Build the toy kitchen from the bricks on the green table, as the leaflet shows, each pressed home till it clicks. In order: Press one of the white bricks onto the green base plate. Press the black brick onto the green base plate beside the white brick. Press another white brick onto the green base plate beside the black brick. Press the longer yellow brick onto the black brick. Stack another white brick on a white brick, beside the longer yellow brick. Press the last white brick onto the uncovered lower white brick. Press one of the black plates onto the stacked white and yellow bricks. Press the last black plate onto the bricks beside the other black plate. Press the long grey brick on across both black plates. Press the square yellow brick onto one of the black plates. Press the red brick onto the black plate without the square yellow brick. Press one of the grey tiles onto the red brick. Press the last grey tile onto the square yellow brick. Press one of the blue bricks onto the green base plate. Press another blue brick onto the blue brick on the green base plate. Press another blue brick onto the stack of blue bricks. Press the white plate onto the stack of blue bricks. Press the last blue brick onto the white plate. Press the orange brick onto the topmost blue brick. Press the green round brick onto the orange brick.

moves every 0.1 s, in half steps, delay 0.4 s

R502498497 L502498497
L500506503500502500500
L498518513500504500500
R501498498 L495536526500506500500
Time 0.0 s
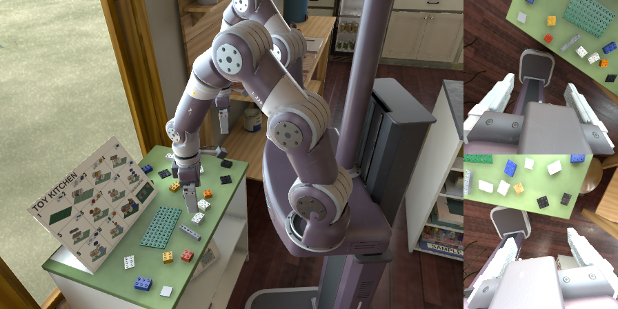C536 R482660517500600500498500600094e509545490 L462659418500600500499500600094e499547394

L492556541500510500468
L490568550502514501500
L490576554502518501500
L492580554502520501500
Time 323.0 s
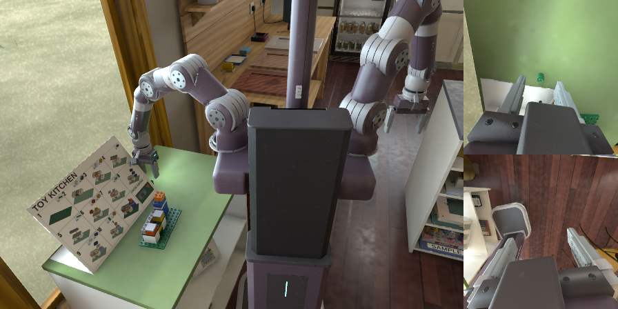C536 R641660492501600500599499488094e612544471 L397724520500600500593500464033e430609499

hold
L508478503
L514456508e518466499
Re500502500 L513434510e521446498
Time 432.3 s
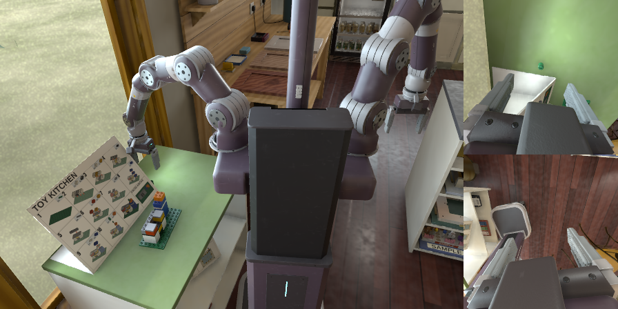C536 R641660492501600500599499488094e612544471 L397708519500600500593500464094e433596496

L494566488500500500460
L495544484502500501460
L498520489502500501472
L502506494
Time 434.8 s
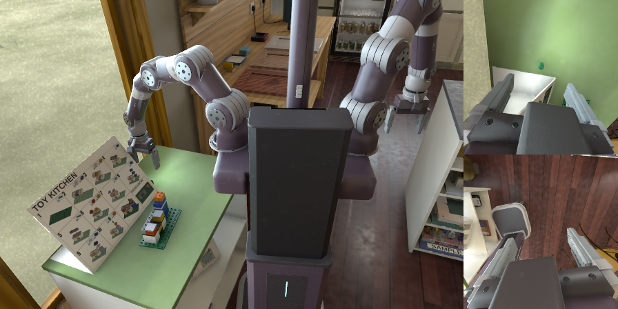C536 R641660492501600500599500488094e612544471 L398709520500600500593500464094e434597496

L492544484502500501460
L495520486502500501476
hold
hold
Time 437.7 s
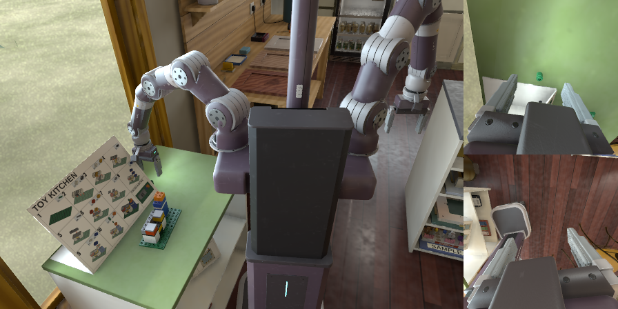C536 R641660492500600500599500488094e612544471 L398722521501600500593499464054e432608498

hold
hold
hold
L505478504
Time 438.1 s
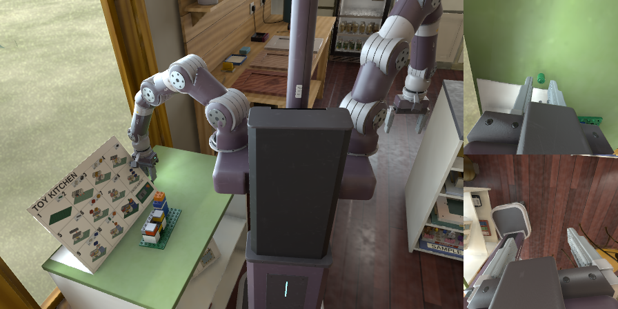C536 R641660492501600500599500488094e612544471 L397725520500600500593500464030e431611498

L510454510
L513434510
L508422506500500500540
L498438493498500499540
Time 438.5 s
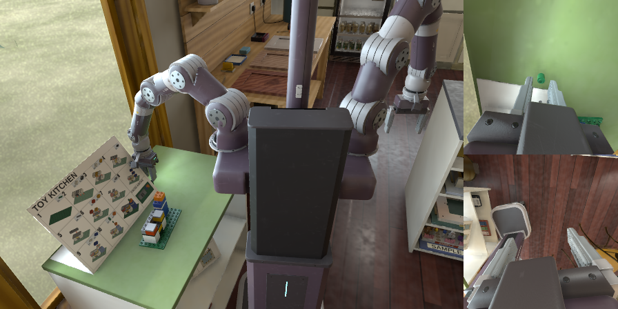C536 R641660492501600500599499488094e612544471 L397724520500600500593500464030e431609498

L489464484498500499540
L490484487500500500525
hold
hold
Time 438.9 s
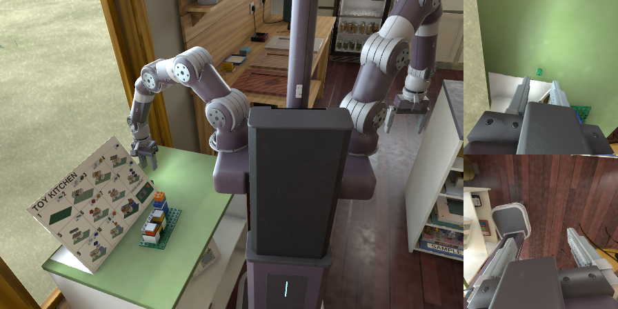C536 R641660492501600500599499488094e612544471 L399710521500600500593500464069e434597497

hold
hold
hold
L507510508
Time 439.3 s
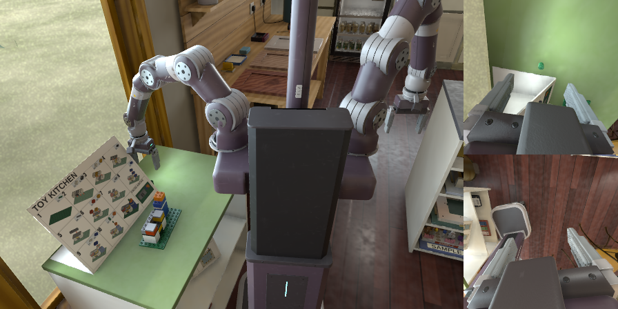C536 R641660492501600500599499488094e612544471 L397708519500600500593500464094e434596496

L511528516501500498500
L507556510
L499574502500500500460
L494564491500500500460
L493544482502500501460
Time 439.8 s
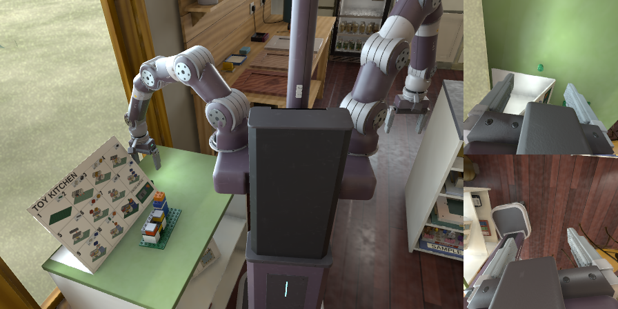C536 R641660492500600500599500488094e612544471 L399711521500600500593500464094e433598497

L494520488502500501472
L499504494
hold
hold
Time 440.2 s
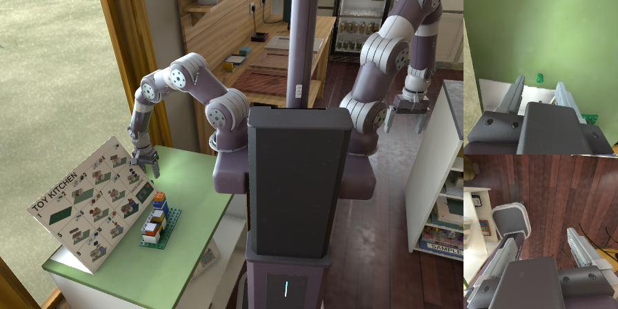C536 R641660492501600500599499488094e612544471 L398724520501600499593499464048e431608498

hold
hold
Re498500499 L508478503e513484500
L513454510499500502500
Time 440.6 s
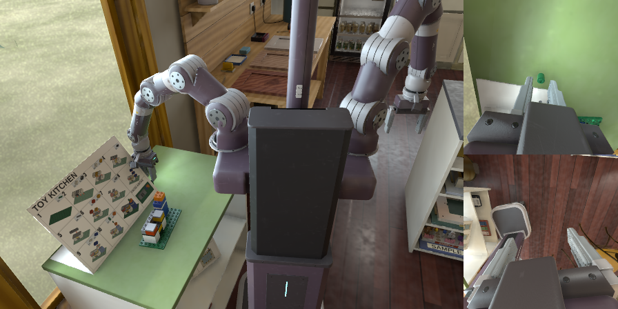C536 R641660492501600500599500488094e612544471 L397725519501600500593499464030e430611497

L511432508
L508422503500500500540
L498440493501500498540
L488464486501500498540
L488484489500500497525
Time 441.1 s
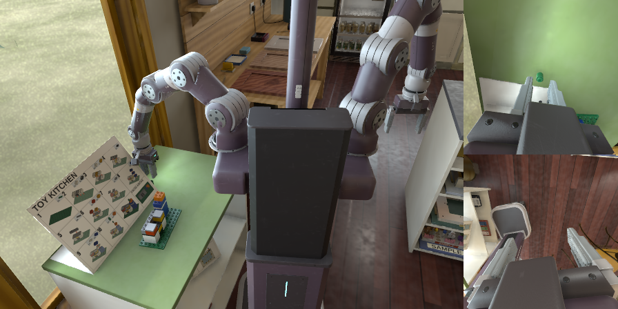C536 R641660492501600500599499488094e612544471 L398721521500600500593500464030e433607498

hold
hold
hold
hold
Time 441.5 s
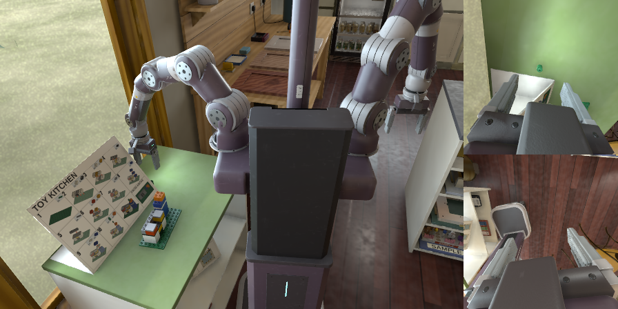C536 R641660492500600500599500488094e612544471 L398708520500600500593500464092e434596495

hold
L507510508500500503500
L511528516
L507554510
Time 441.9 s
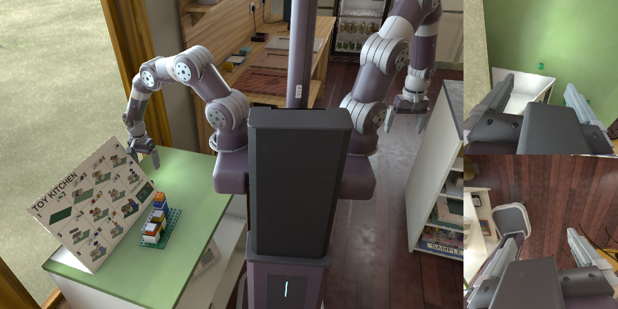C536 R641660492501600500599499488094e612544471 L397708520501600500593499464094e434596495

L500574500500500500460
L493566490500500500460
L492544484502500501460
L495520486502500501476
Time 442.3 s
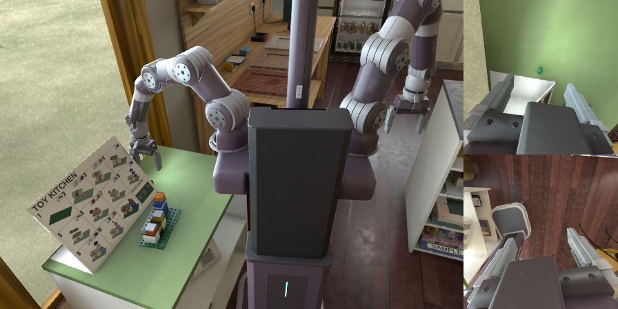C536 R641660492500600500599500488094e612544471 L399714522500600500593500464094e434602498

hold
hold
hold
hold
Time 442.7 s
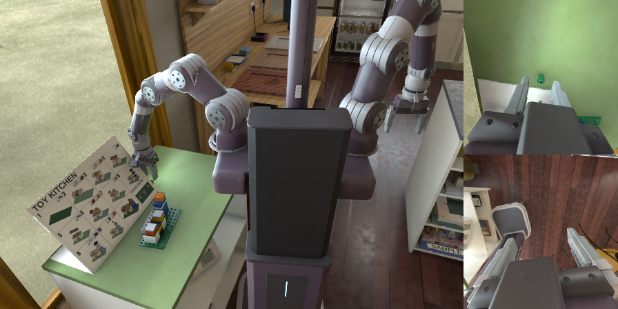C536 R641660492501600500599499488094e612544471 L397725519500600500593500464030e431611497

hold
L506478505
L510454510
L510434510
L508424506500502500540
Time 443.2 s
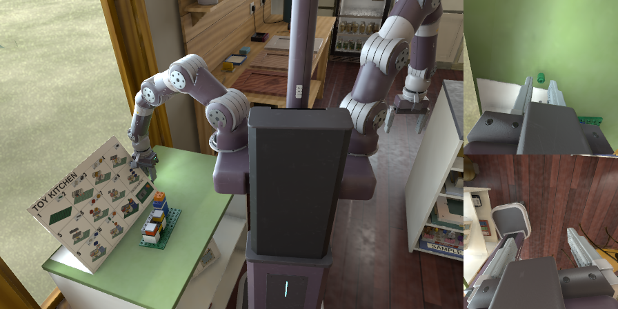C536 R641660492501600500599499488094e612544471 L397725519500600500593500464030e431611497

L498438493500502500540
L489464484498500499540
L490484487498500499531
hold
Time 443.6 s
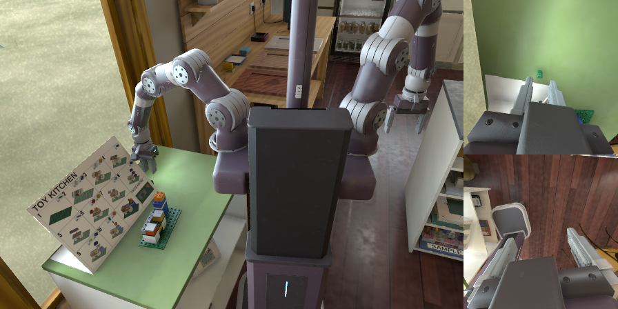C536 R641660492501600500599499488094e612544471 L399712522499600500593501464032e434599497

hold
hold
hold
hold
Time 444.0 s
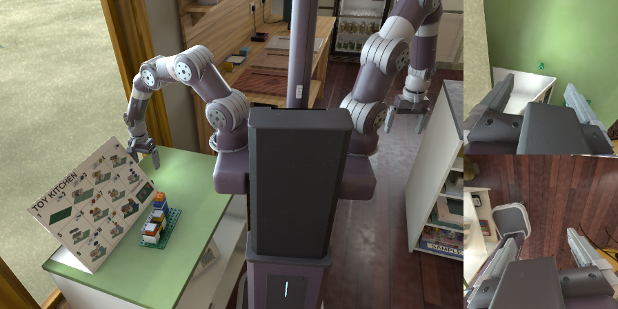C536 R641660492501600500599499488094e612544471 L397708519500600500593500463094e434596496

L507512508
L514528515501500498500
L507554510
L499572502500498500460
L494566491502498501460
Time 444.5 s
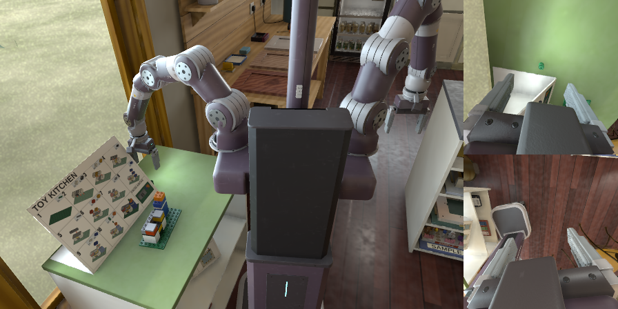C536 R641660492501600500599500488094e612544471 L398709520500600499593500463094e434597496

L492544484502500501460
L495520486
hold
L502498497500500500460
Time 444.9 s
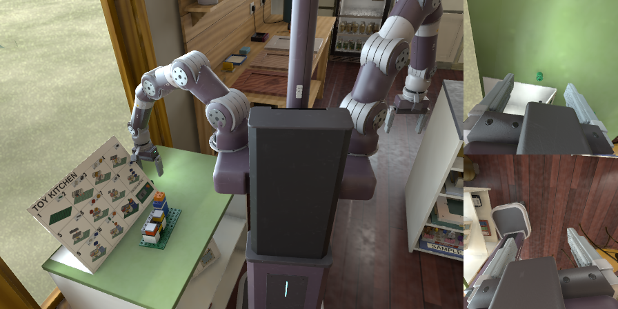C536 R641660492500600500599500488094e612544471 L398721521501600499593499464094e432606498

hold
hold
L500498500
hold
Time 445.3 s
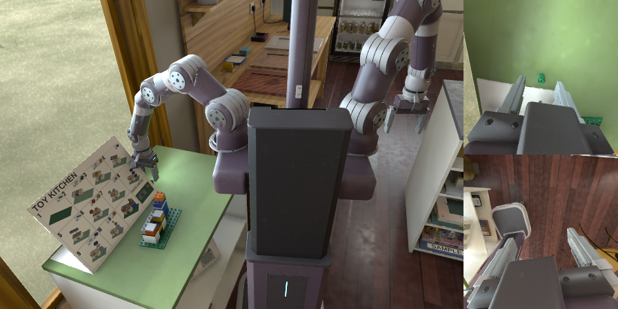C536 R641660492501600500599499488094e612544471 L397725519500600500593500464054e431611497

hold
L508478503
L513454510
L513432510
L506424505502500501540
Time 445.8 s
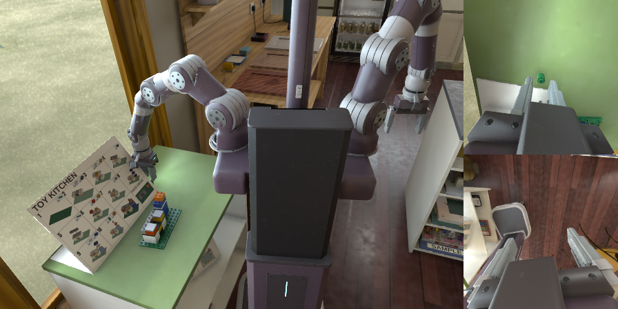C536 R641660492501600500599499488094e612544471 L397725519501600500593499464030e431611497

L498440493500500500540
L488464486498500499540
L488484489498500499524
L495494494
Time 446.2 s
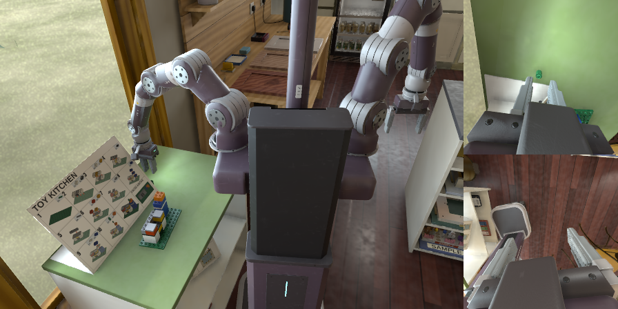C536 R641660492501600500599499488094e612544471 L399714521500600500593500464030e433603498

hold
hold
hold
hold
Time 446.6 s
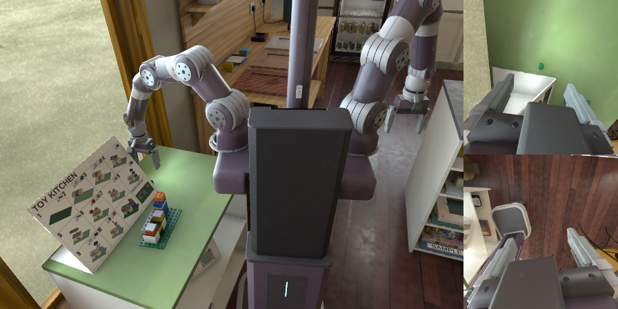C536 R641660492501600500599499488094e612544471 L397708520500600500593500464094e434596496

L507512508
L513528517
L507554510
L499572502503500500460
L494566491503500500460
